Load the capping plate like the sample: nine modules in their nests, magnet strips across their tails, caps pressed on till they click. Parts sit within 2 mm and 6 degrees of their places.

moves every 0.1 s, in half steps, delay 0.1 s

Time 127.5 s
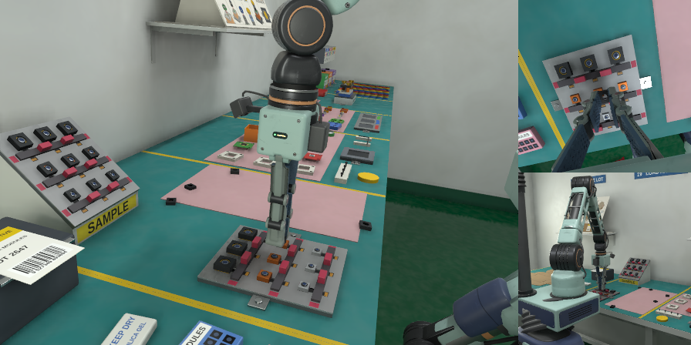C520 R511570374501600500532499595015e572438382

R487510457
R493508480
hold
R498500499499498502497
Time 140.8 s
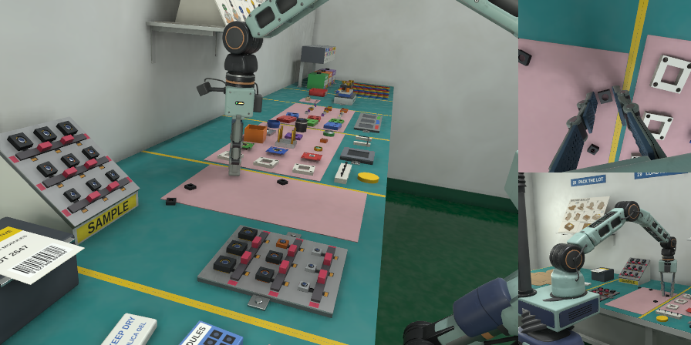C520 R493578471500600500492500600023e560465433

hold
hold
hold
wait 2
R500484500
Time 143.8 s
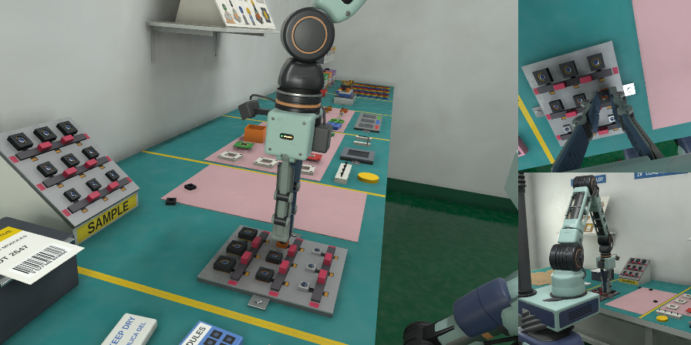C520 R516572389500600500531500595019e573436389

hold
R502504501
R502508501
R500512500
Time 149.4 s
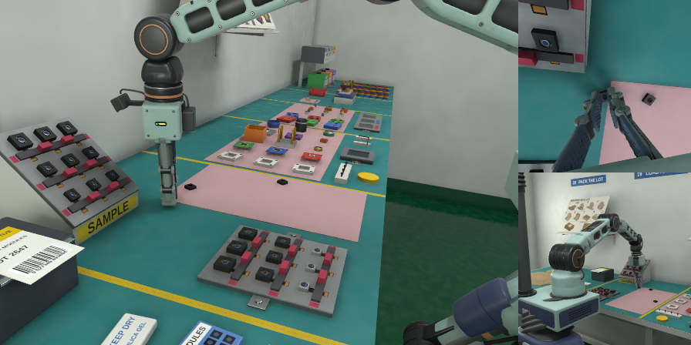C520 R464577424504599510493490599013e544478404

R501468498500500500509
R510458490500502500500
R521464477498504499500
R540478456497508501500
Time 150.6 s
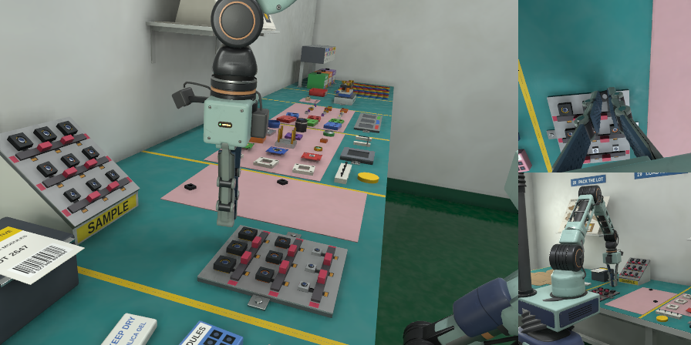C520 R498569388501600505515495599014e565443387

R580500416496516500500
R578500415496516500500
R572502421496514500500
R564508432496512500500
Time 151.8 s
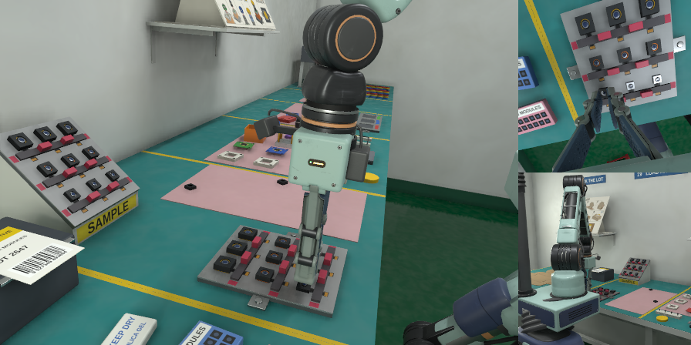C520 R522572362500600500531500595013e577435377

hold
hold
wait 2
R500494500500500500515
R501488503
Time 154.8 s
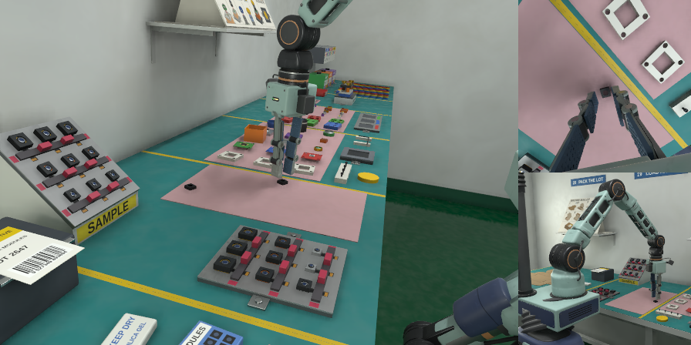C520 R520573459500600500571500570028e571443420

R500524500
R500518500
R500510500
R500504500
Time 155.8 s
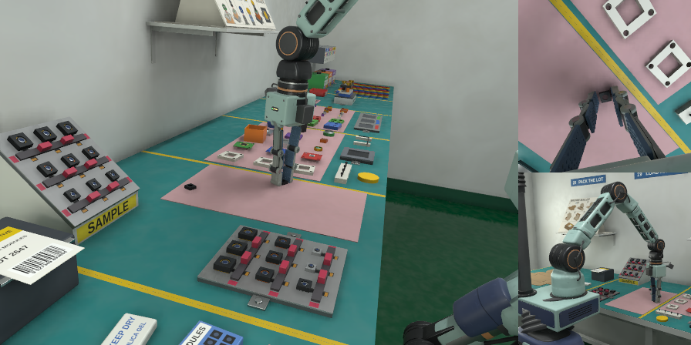C520 R520578459500600500571500571017e569445421

hold
hold
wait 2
R500484500
R501470498
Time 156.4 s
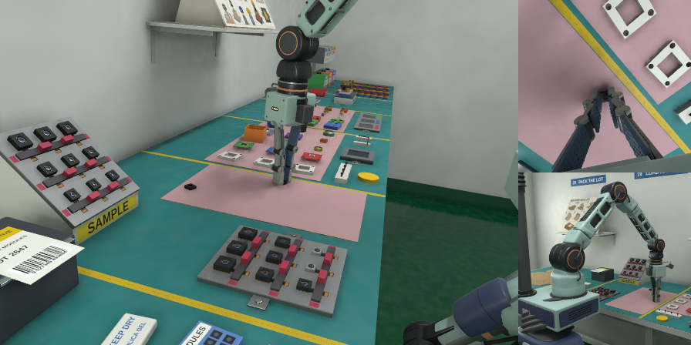C520 R520577459500600500571500571014e570444421

R501462485500498500500
R501466469500494500500
R503480440500490500500
R505494414500486500500
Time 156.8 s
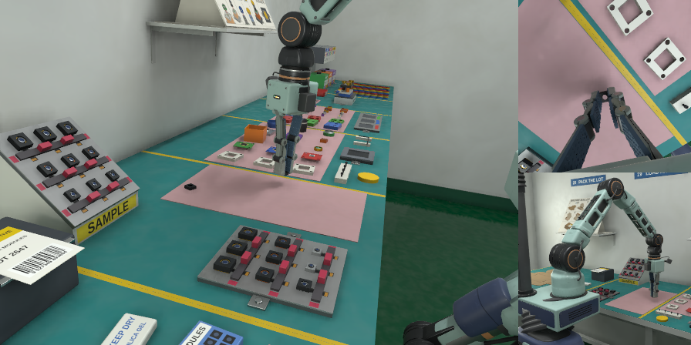C520 R520570455500600500569500573014e574439416

R507500395500484500500
R507500386498482499500
R507500381498482499500
R507500381500482500500
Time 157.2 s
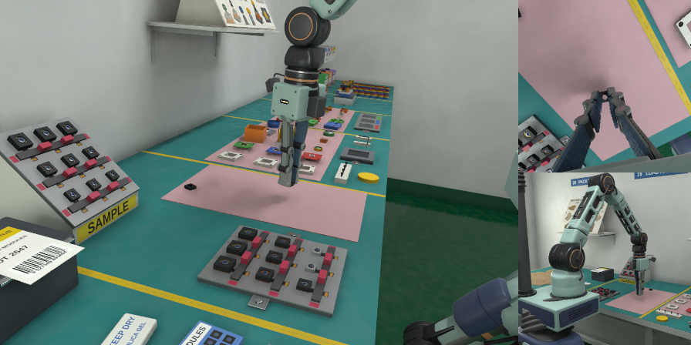C520 R522569432500600500559500581014e577434405

R507500381500482500500
R507500381498482499500
R505500385498482499500
R508500384498480499500
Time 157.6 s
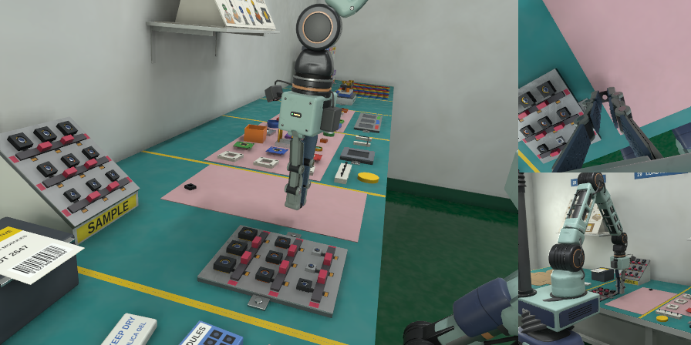C520 R523569406500600500548500588014e579432394

R507500381498480499500
R507502386500482500500
R507508404500486500500
R505512428498490499500
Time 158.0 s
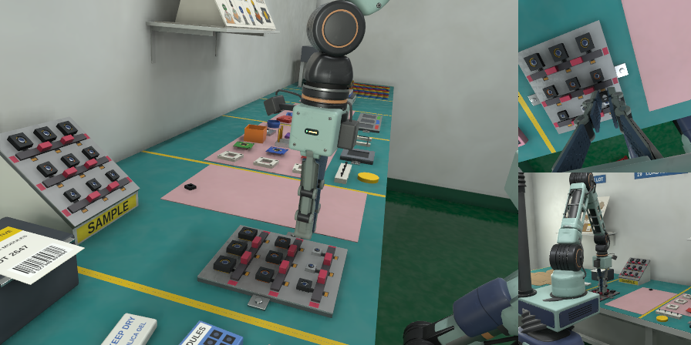C520 R525570381500600501535499594014e580432385

R501510460498494499500
R501508482
hold
hold
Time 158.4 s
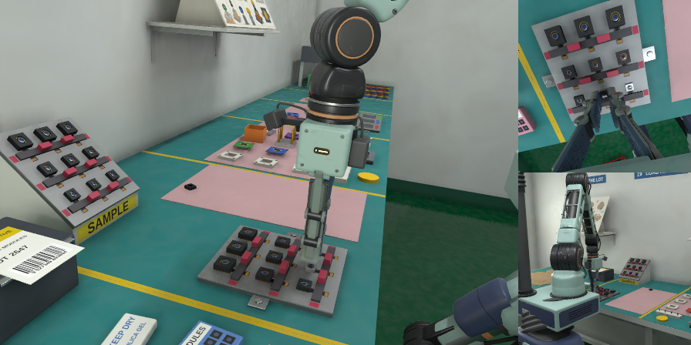C520 R525572373500600500531499595015e579433382

R500500500500500500497
R500500500500498500506
hold
R500500500500500500504
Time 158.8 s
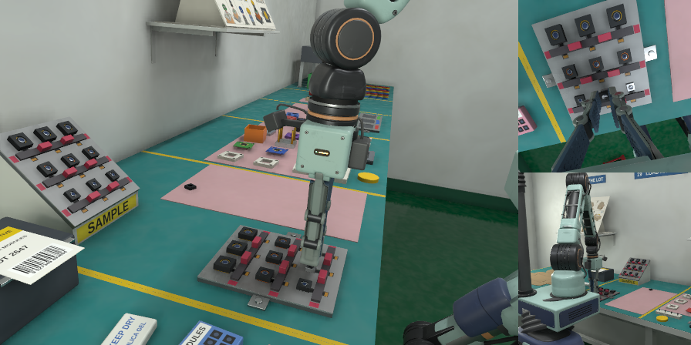C520 R525572373500600500531500595017e579433382

hold
hold
hold
R500504500
R500510500
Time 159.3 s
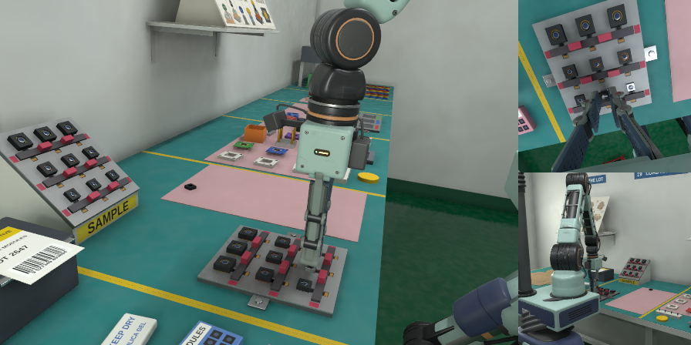C520 R525572373500600500531500595017e578433382

R500512500
R500512500500500500504
R500510500
R500510500
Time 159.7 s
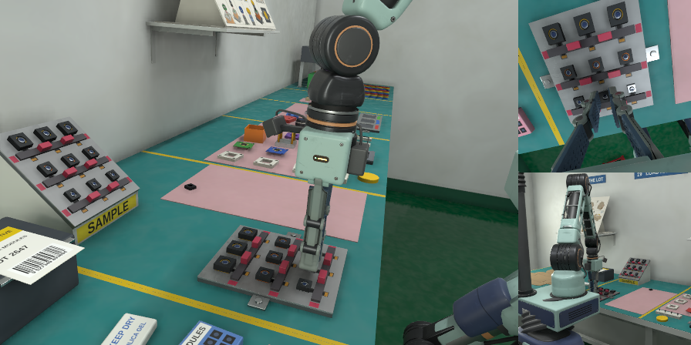C520 R525575373500600500531500595017e577434382

hold
hold
hold
hold
R500502500500500500510
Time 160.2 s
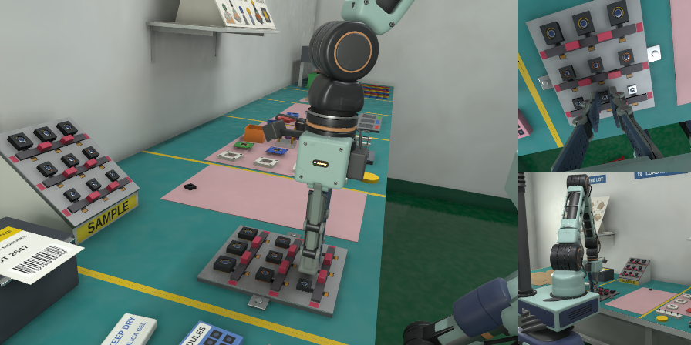C520 R525575373500600500531500595017e576434382

hold
hold
hold
R500492500
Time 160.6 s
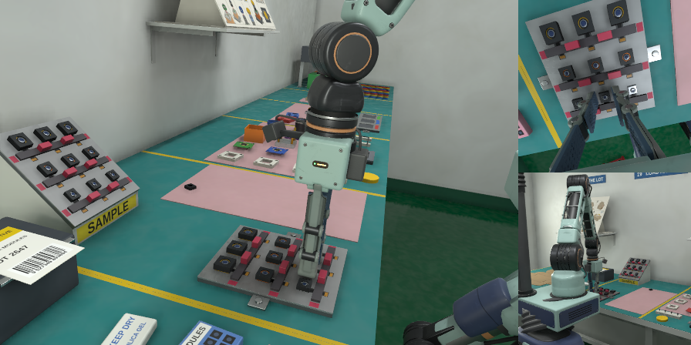C520 R525576373500600500531500595028e576434382

R500478500
R496468507500502500500
R486468517500504500500
R470476538500506500500
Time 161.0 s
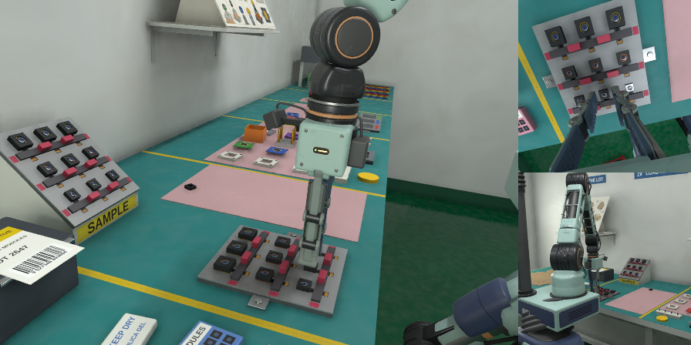C520 R524570375500600500532500595028e579432383

R452488560500510500500
R438498580500514500500
R431502590500516500500
R426500594500516500500
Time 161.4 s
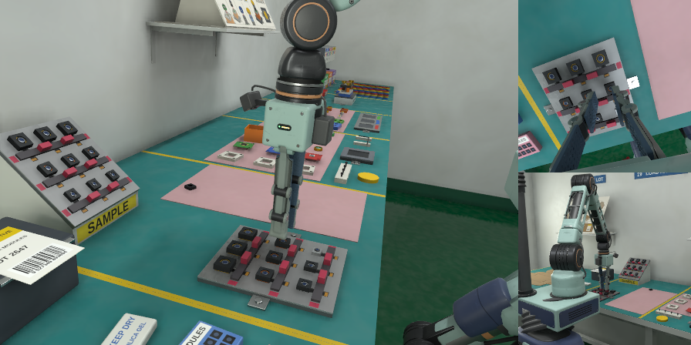C520 R512568391500600500541500591028e573436389

R423500597500516500500
R426500594499516502500
R428500595501516503500
R426500594502516501500
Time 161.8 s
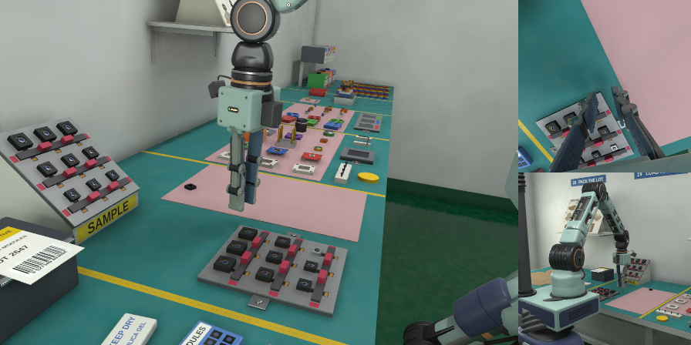C520 R496568412500600500552500586028e564444398

R424502595502516501500
R426502594501516503500
R428502595501516503500
R434508585499514502500
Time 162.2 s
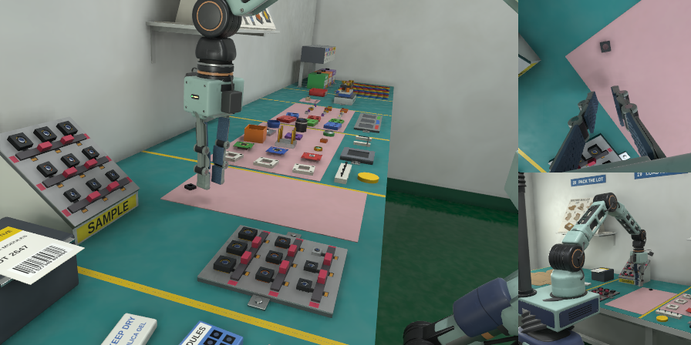C520 R480569432501600500562500579028e554459408

R445516568499512502500
R462518545501508503500
R479516523
R492510507
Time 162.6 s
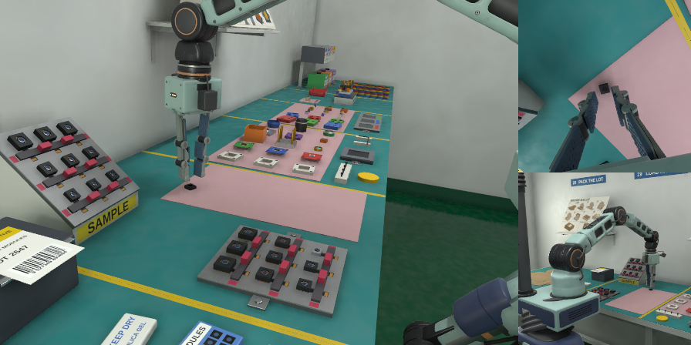C520 R471572443501600499567500575028e548472414

hold
R500500500
hold
hold
R500510500
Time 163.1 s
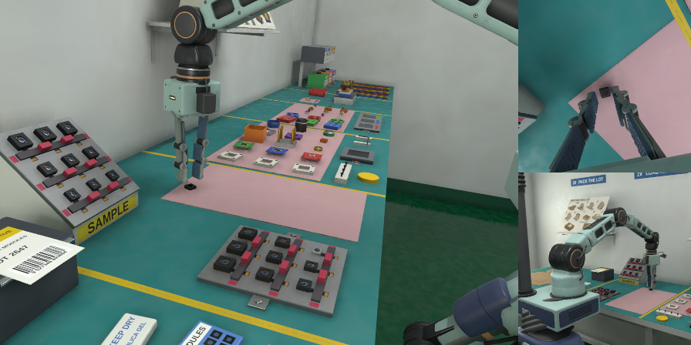C520 R471573443500600500566500575028e548472414

R500522500
R500526500
R500520500
hold
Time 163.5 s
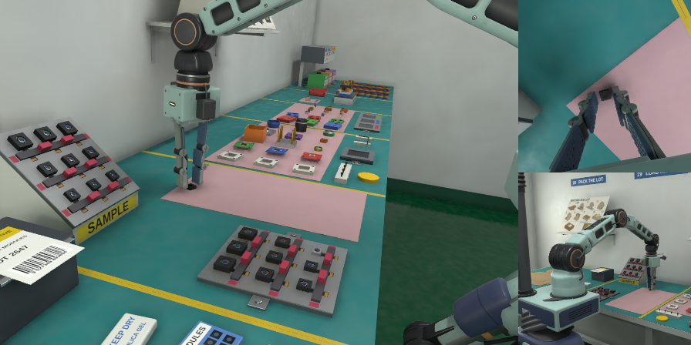C520 R471577443500600500566500575028e547474415

R499502502
hold
hold
R500500500500500500486
hold
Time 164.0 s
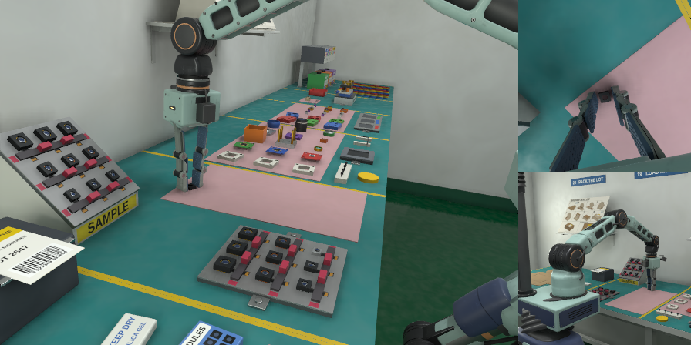C520 R471578443500600500566500575027e547474415

hold
hold
R500502500500500500497
hold
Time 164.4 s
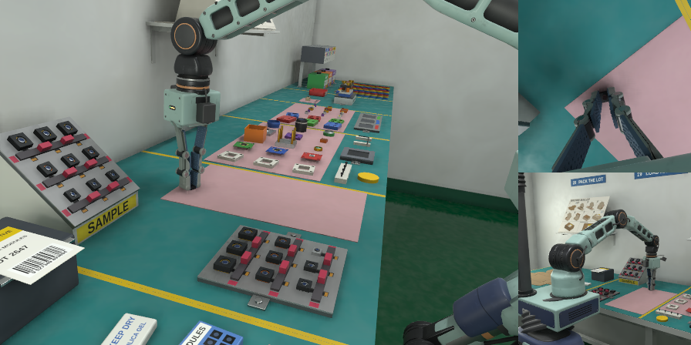C520 R471578443500600500566500575014e547474415

R500502500500500500493
hold
R500500500500500500504
hold
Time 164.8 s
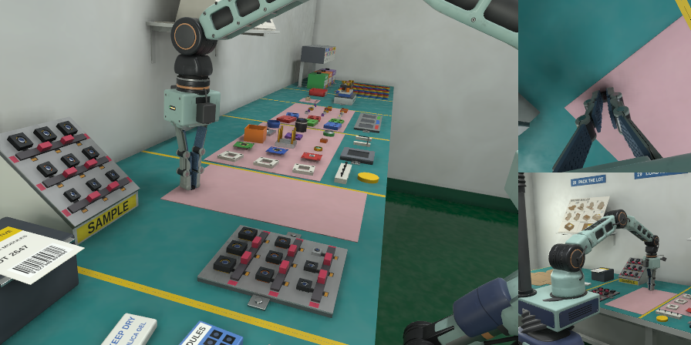C520 R471578443500600500566500575010e547474415

hold
hold
hold
R500500500500500500497
R500500500500500500506
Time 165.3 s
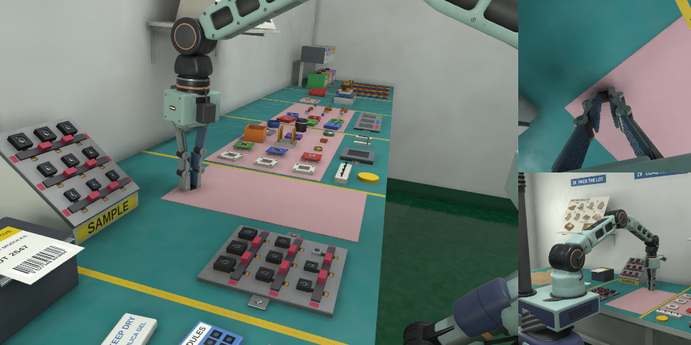C520 R471578443500600500566500575016e547474415

hold
R500500500500500500490
R500500500500500500493
R500500500500500500505
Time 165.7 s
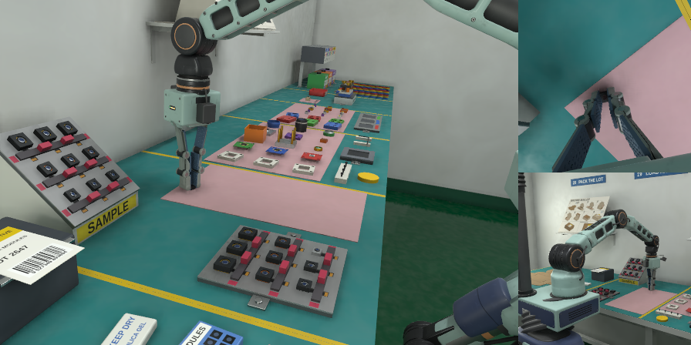C520 R471578443500600500566500575011e547474415

hold
R500500500500500500497
hold
hold
hold
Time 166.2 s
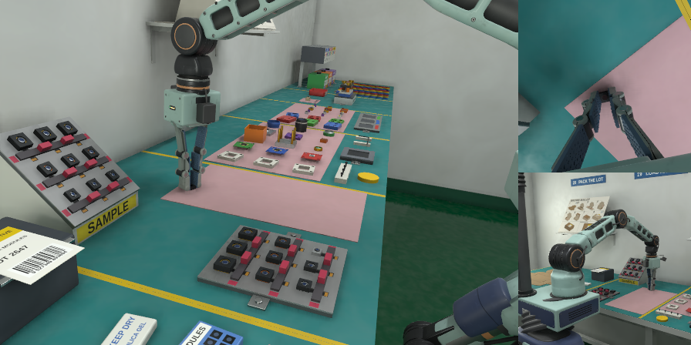C520 R471578443500600500566500575017e547474415

hold
R500500500500500500504
R500500500500500500509
hold
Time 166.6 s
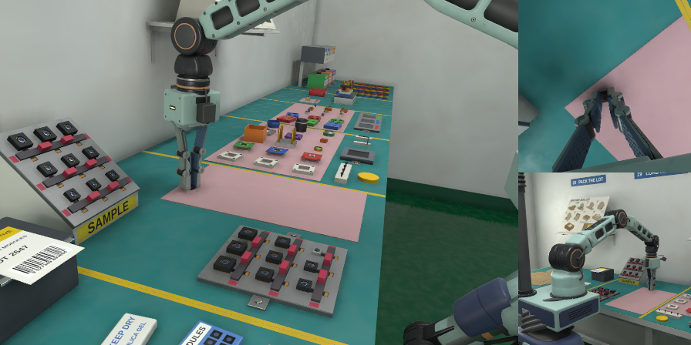C520 R471578443500600500566500575013e547474415

hold
hold
hold
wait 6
R500484500
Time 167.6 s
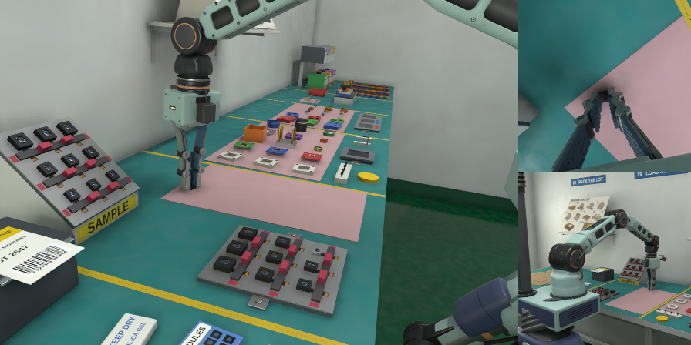C520 R471578443500600500566500575014e547474415

R501470498
R511462488500498500500
R528466474500494500500
R547476450500490500500
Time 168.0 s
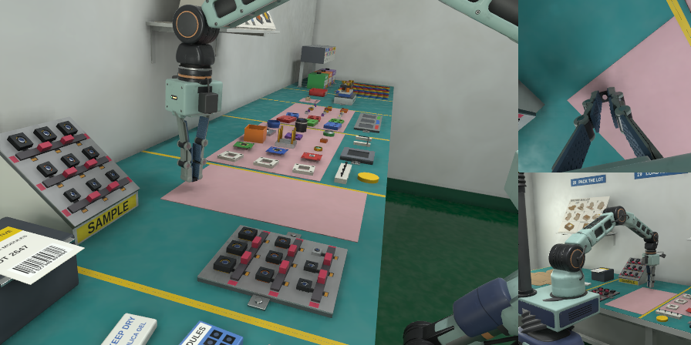C520 R474571441500600500565500576014e550466413

R568492430500486500500
R583500413501484498500
R592500409501482498500
R593500407499480497500
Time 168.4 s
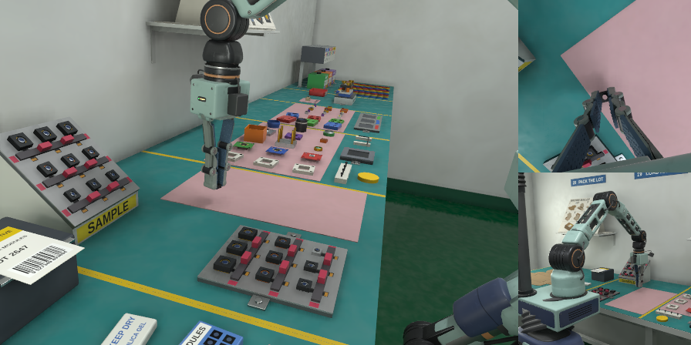C520 R490569424499600500556500583014e560449404

R594502405499480497500
R593500407499482497500
R593500407499482497500
R594502405499482497500
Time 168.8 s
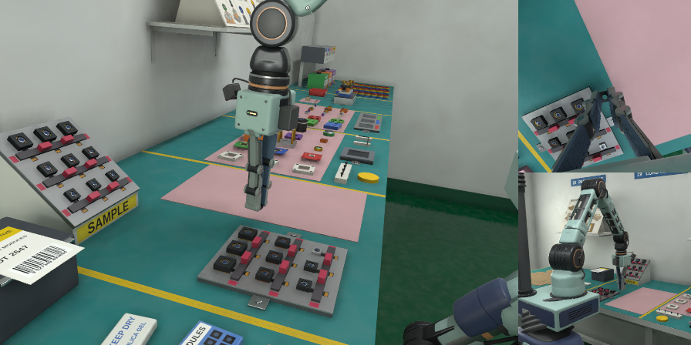C520 R510569403499600500543500590014e572437395

R591504408499482497500
R574508426499484497500
R557510445499488497500
R534512466
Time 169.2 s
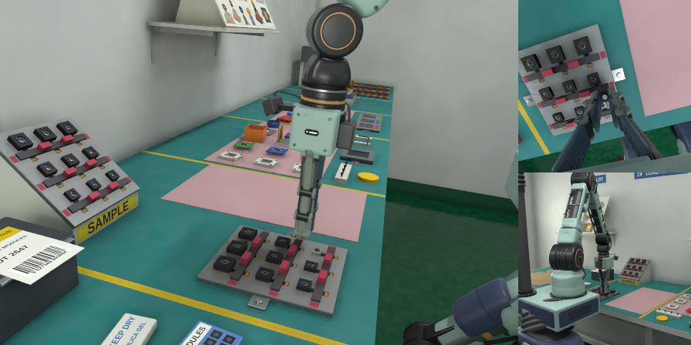C520 R527571387500600500532500595014e580431389

R513508484500498500500
R505506496
hold
R500500500498500499497
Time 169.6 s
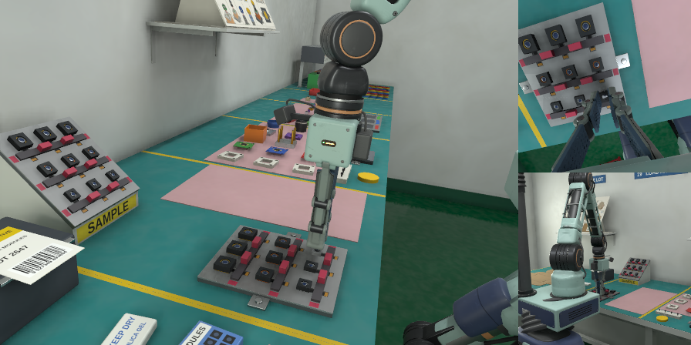C520 R529572385500600500531500595016e581431388

R498500499498500499505
hold
hold
hold
R502504501
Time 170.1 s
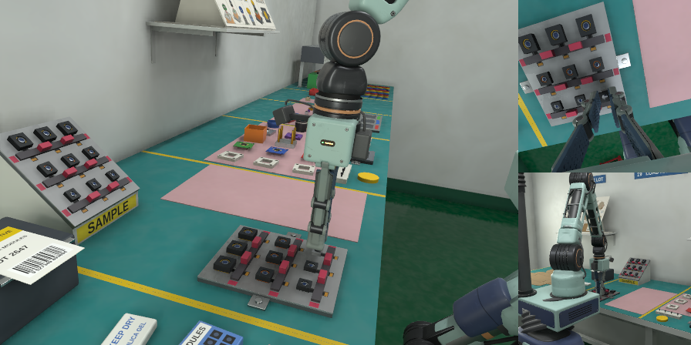C520 R529572385500600500531500595017e580431388

R502508501
R502510501
R499510502
R500512500
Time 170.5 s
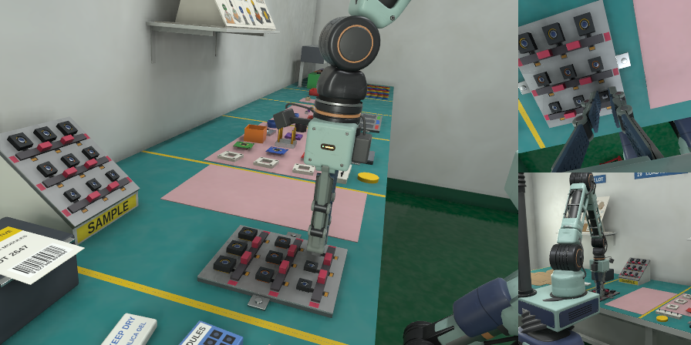C520 R529574385500600500531500595017e579432388

R500510500
hold
hold
R500500500500500500510
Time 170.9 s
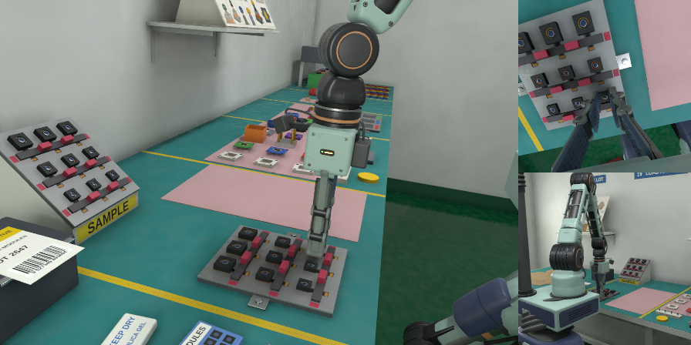C520 R529575385500600500531500595017e578432388

R500500500500500500509
hold
hold
hold
